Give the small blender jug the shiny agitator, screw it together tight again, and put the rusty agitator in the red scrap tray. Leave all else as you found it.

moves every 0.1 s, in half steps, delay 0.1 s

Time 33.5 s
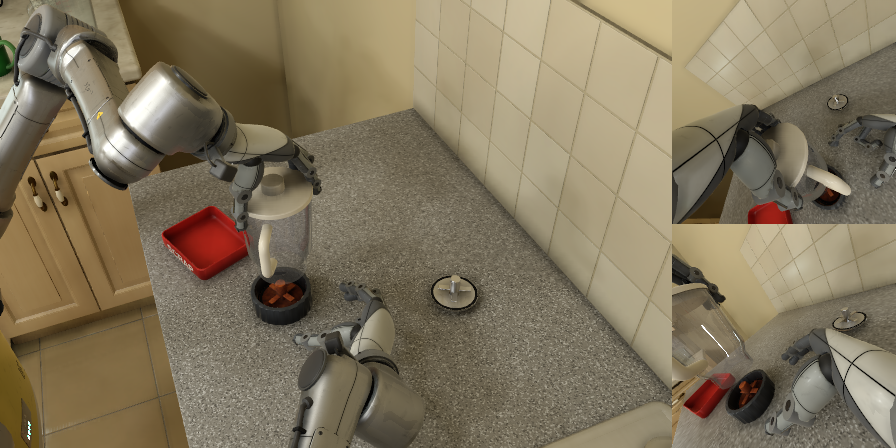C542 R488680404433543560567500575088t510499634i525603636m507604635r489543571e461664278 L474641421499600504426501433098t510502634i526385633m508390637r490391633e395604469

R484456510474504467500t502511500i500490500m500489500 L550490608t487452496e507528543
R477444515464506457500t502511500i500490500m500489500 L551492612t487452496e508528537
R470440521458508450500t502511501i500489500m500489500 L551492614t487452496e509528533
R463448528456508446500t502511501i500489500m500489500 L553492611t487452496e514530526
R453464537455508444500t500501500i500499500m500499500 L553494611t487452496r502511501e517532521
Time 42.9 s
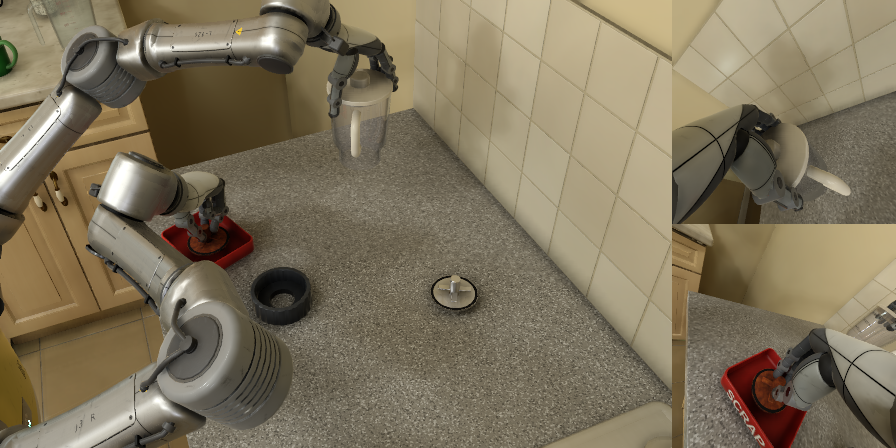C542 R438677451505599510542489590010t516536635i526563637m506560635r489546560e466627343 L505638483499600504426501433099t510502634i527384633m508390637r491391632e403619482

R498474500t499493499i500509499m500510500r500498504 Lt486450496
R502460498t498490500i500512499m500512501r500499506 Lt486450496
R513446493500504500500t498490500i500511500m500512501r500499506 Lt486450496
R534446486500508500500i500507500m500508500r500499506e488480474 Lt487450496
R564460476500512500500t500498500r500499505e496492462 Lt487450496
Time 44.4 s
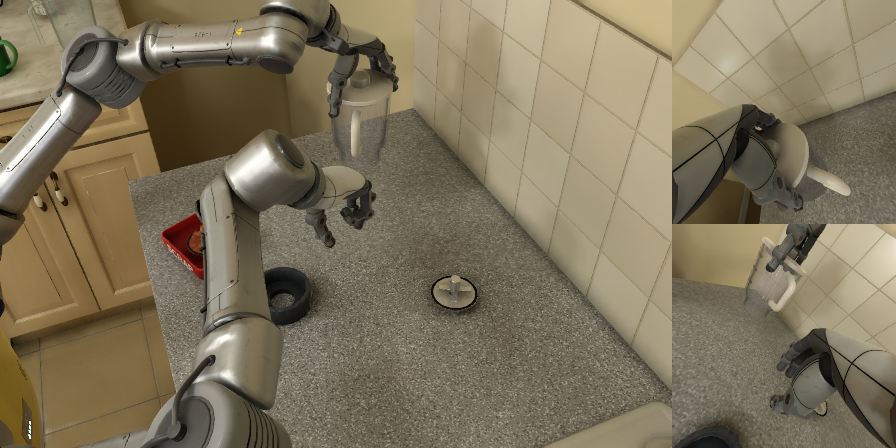C542 R495664432507600507572490569037t514524634i526578636m506577635r489543571e467630322 L505638483499600504426502433099t510502634i527384633m508390637r491391632e403619482

R612498461500522498500e509518504 Lt487450496r502511502
R612498461502520498500e510518510 Lt487450496
R607498464502520498500e512516516 Lt487450496
R595504467500520498500 Lt487450496r502510502
R575506476500516498500 Lt487450496i495523505
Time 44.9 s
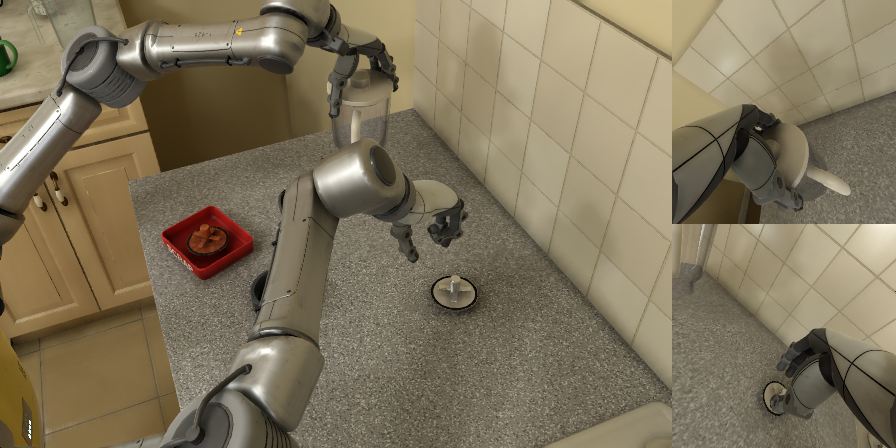C542 R529664420508600506585490552037t514524634i526578636m506577635r489543571e469633322 L505638482499600504426502433099t510502634i527384633m508390637r491391633e403619482

R546508486 Lt487450496
R521508493500504498500 Lt487450496r502511501
Lt487450496
R498498500 Lt487450496i496523505
Lt487450496
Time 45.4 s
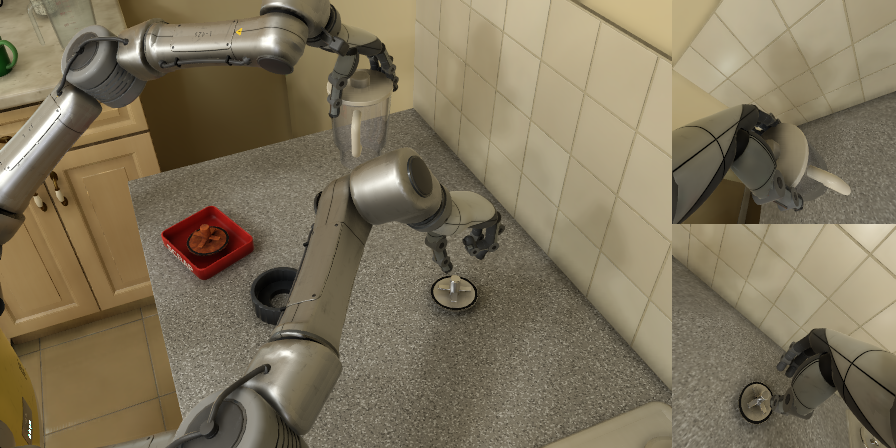C542 R538666417508600505588490547037t514524634i526578636m506577635r489543571e471636324 L505638483499600504426502433099t510502634i526384633m508390637r490391632e403619482

Lt487450496
Lt487450496
Lt487450496
Lt487450496
Lt487450496
Lt487450496
Lt487450496
R497496503 Lt487450496
Lt487450496
Lt487450496
Lt487450496
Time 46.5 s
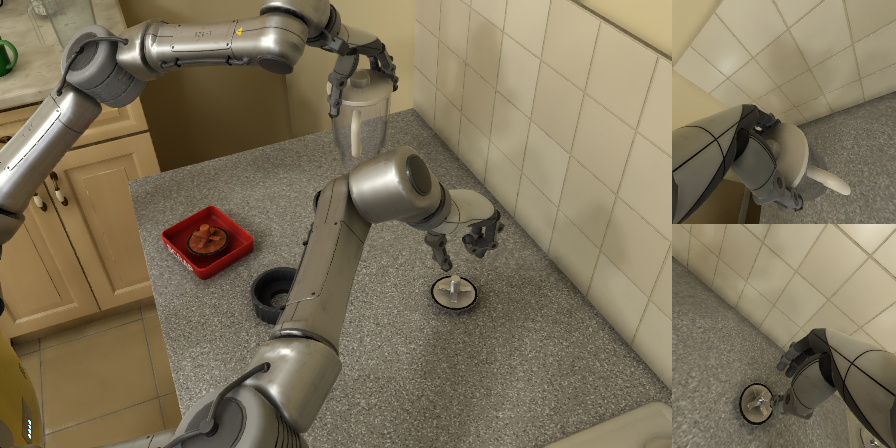C542 R538666418509600505588490547037t514524634i526578636m506577635r489543571e471636325 L505638483499600504426501433099t510502634i526384633m508389637r490391632e403619482

Lt487450496
Rt500502500i500498500 Lt487450496
R496506499t501505500i500495500m501496500 Lt487450496
R493518497t501506500i500494500 Lt487450496
R491532498t501505500i500494500m500496500 Lt487450496
R491542498t501504500i500494500m500496500 Lt487450496
R493544497t501504500i500494500m500496500 Lt487450496
R496536499t501504500i500494500m500496500e505516497 Lt487450496
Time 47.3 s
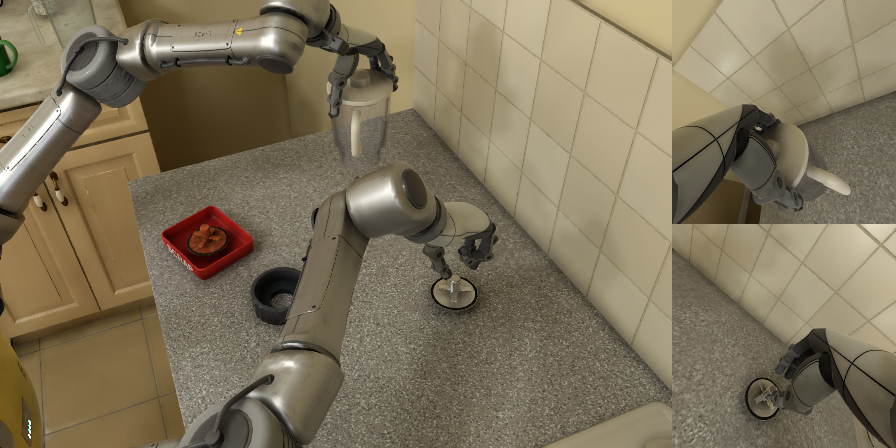C542 R537672417509600505588490547024t515531634i526570636m507572635r489543571e472639322 L505638483499600504426501433099t510502634i526384633m508389637r490391632e403619482

R496526501t501504500i500494500m500496500e504512501 Lt487450496
R498512500t501504500i500494500m500496500e503506503 Lt487450496
Rt501504500i500494499m500496500 Lt487450496
Rt500499500i500494499m500496500 Lt487450496
Rt500499500i499499500m500496501 Lt487450496
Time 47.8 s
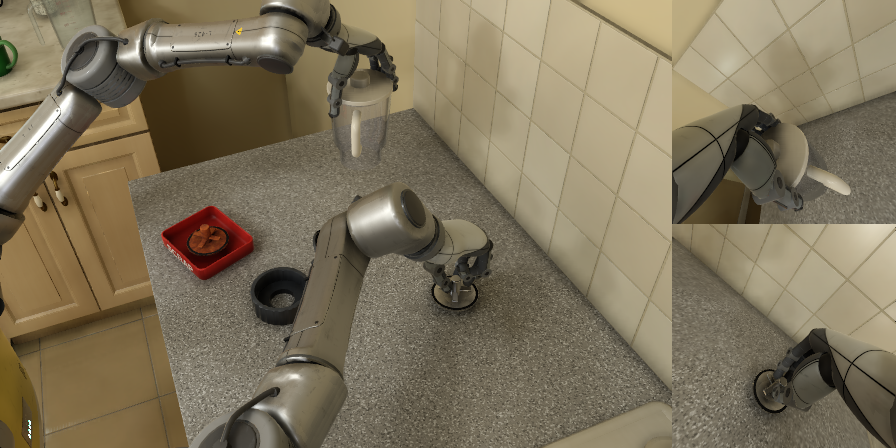C542 R537679417509600505588490547012t516536634i526562636m507566635r489543571e472641321 L505638483499600504426502433099t510502634i526384633m508389637r490391632e403619482

Rm500496501 Lt487450496
Rm500495500 Lt487450496
Rt500503499i500498499m500498499 Lt487450496
Rt501512497i499494498m500496497r500500499 Lt487450496
Rt502520494i498491497m499493496r500500497 Lt487450496
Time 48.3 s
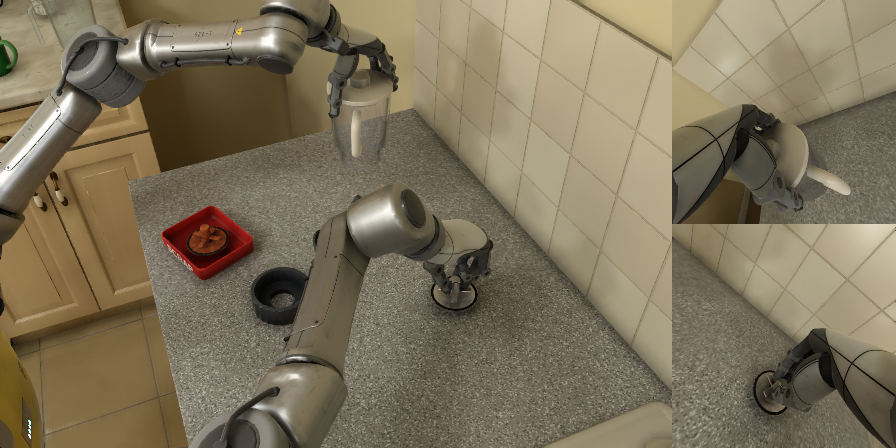C542 R537679417509600505588490547010t516534635i525560636m507561636r489543571e472641321 L505638483499600504426501433099t510502634i526384633m508389637r490391632e403619482

R496492499t502521493i498490497m499491496 Lt487450496
R496484499t501515495i499492497m499493497r500500497 Lt487450496
R496466501t501514496r500500497 Lt487450496
R494448501t501513496i498492497r500500497 Lt487450496
R482438500502498498500t501515495r500500497 Lt487450496
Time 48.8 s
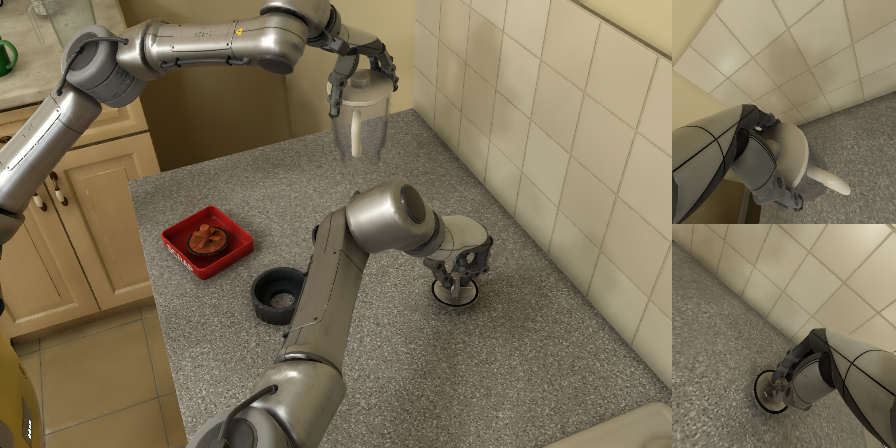C542 R537676417509600505588490547006t516537634i526559635m506561635r489544567e472640321 L505638482499600504426501433099t510502634i526384633m508389637r490391632e403619482

R461438500501496496500t501517494i497491497m500492496r500501497 Lt487450496
R432456498501494496500t501519493i497490496m500491496r500501497 Lt487450496
R406474500505490495500t501520492i497489495m500490495r500501497e483482461 Lt487450496
R390486501505486493500t501519493r500501498e482486455 Lt487450496
R382494501505486493500t501519493e483490459 Lt487450496
